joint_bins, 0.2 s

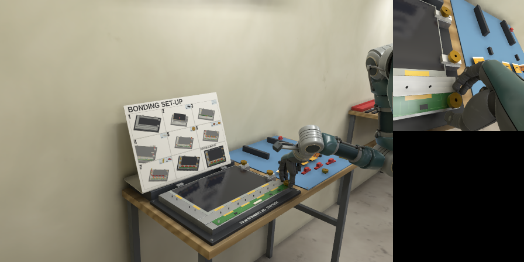R joints -17 4 -8 127 -38 -109 81, 309 -239 45, 0 1 -100, 9 -100 -1, 37, tips 15 21 125, 23 72 125, 6 73 126, -10 41 64, -22 40 58. Torso joints 784. Base. Camera 693 797 565, -5 -95 -30, -100 5 1

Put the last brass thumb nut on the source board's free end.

128 128 128 128 128 128 128 94 128 129 128 128 128 128 128 128 128 128 127 129 128 128 128 128 128 128 128
